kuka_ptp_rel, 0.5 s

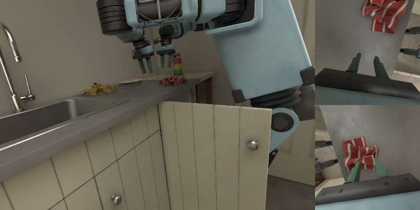R joints 123 31 -104 106 102 -69 -17, 455 -75 1020, 2 20 -98, 100 -2 2, 39. L joints 108 37 -87 105 95 -82 -27, 465 111 1012, -2 -21 -98, -100 8 0, 38. Torso joints 467. Base. Camera -70 836 1064, 54 -80 -26, -84 -53 -12

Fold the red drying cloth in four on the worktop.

R: PTP_REL {A1 -0.87, A2 -4.00, A3 0.65, A4 -6.03, A5 2.78, A6 -5.24, A7 -19.92}
L: PTP_REL {A1 0.06, A2 -0.02, A3 0.02, A4 -0.01, A5 0.02, A6 -0.03, A7 0.02}
